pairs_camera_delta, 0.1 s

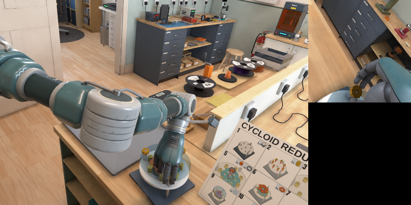R 50 222 701, -11 85 51, -26 47 -84, 25, tips 15 27 125, 24 68 125, 6 67 125, -10 40 66, -21 39 60. Base. Camera 659, 12 -85 -51

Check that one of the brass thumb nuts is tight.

position x=+1 y=+0 z=+0 rotation rx=-0.1 ry=+0.4 rz=+0.3 grip=-7 thumb thumb_x=+0 thumb_y=+2 thumb_z=+0 index index_x=+0 index_y=-4 index_z=+0 middle middle_x=+0 middle_y=-5 middle_z=+0 ring ring_x=+0 ring_y=+0 ring_z=+0 little little_x=+0 little_y=+0 little_z=+0 | base forward=+0 left=+0 turn_left=+0.0
